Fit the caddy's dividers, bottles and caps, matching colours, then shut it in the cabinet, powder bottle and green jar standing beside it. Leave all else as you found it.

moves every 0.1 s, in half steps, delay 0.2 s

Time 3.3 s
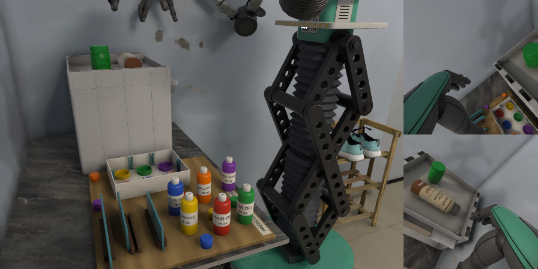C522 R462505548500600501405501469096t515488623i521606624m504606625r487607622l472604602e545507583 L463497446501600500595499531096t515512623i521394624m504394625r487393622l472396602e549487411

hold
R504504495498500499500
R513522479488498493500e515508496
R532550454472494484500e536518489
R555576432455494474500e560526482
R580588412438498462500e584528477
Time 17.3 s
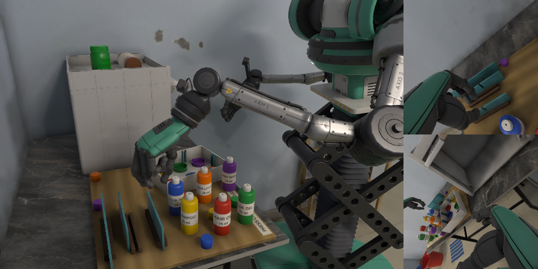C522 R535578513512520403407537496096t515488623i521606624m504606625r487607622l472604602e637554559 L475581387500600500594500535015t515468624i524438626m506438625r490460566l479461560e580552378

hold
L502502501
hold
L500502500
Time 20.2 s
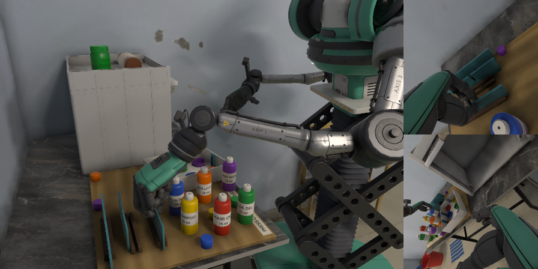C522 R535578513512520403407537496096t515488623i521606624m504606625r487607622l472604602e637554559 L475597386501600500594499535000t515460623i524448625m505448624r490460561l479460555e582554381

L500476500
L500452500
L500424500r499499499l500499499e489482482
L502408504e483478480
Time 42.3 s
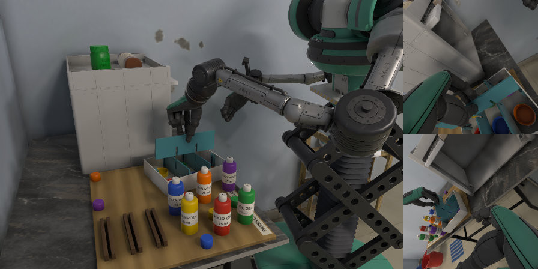C522 R535578513512520403407537496096t515488623i521606624m504606625r487607622l472604602e637554559 L490581447495600496554499416000t515460623i523447625m506447625r490458556l478458551e570545378

L500500500503500500500
L501504498506502502500
L502508497510504503500
L502510497508502503500
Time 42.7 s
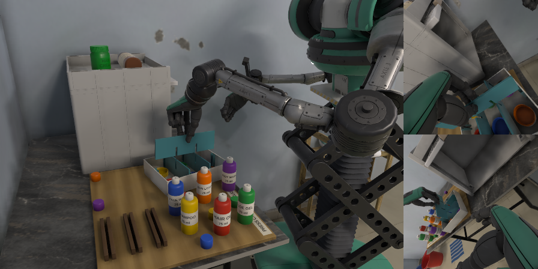C522 R535578513512520403407537496096t515488623i521606624m504606625r487607622l472604602e637554559 L490581447495600497554500416000t515460623i523447625m506447625r490457556l478458551e570545378

L501510498
L503508502
L505504506
L506504502
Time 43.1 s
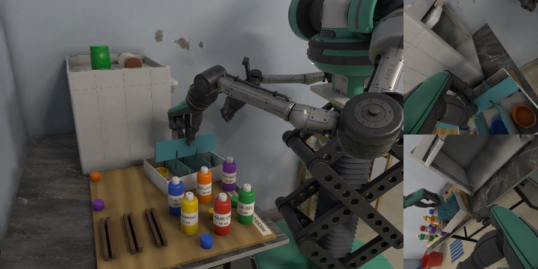C522 R535578513512520403407537496096t515488623i521606624m504606625r487607622l472604602e637554559 L490583447493600501553505415000t515460623i523447625m506447625r490457556l478458551e572546377

L504504495
L496504495
L491504496
hold
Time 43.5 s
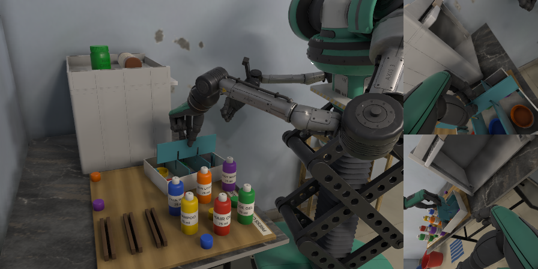C522 R535578513512520403407537496096t515488623i521606624m504606625r487607622l472604602e637554559 L491584447493600501553505415000t515460623i523447625m506447625r490457556l478458551e573546377

hold
hold
L500506500499500504500
L500510500498500506500
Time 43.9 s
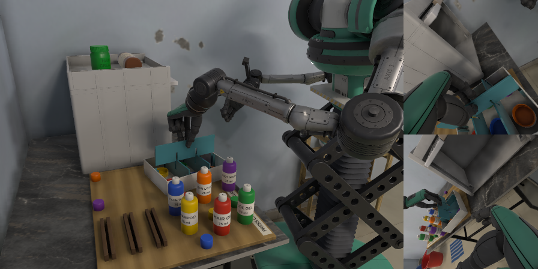C522 R535578513512520403407537496096t515488623i521606624m504606625r487607622l472604602e637554559 L490584447493600501553505415000t515460623i523447625m506447625r490457556l478458551e573546377

L500512500
L500510500t505465480i495521489
L503508502
L508506503501500498500
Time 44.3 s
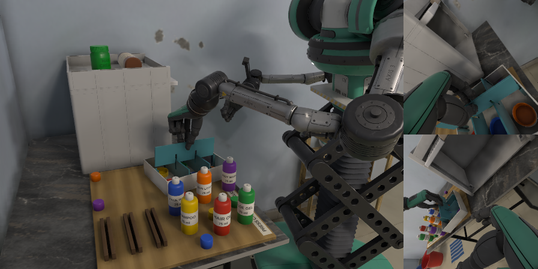C522 R535578513512520403407537496096t515488623i521606624m504606625r487607622l472604602e637554559 L490586447490600501553506415000t515460623i523447625m506447625r490457556l478458551e574547377

L506504502
L502506501501500498500
L498508499
L500510500501502498500
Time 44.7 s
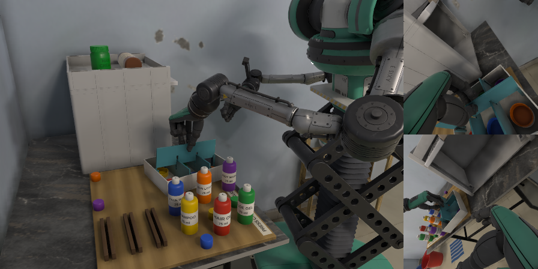C522 R535578513512520403407537496096t515488623i521606624m504606625r487607622l472604602e637554559 L491587447491600501553506415000t515460623i524447625m506447625r490457556l478458551e574547377

hold
hold
hold
L502508501498498499500
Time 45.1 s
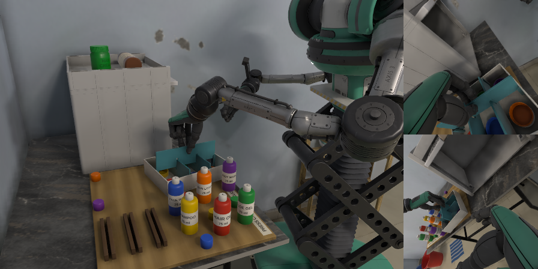C522 R535578513512520403407537496096t515488623i521606624m504606625r487607622l472604602e637554559 L491589447492600502552506415000t515460623i524447625m506447625r490457556l478458551e574548378

L503514502
L502518501
L502516501
L502510501
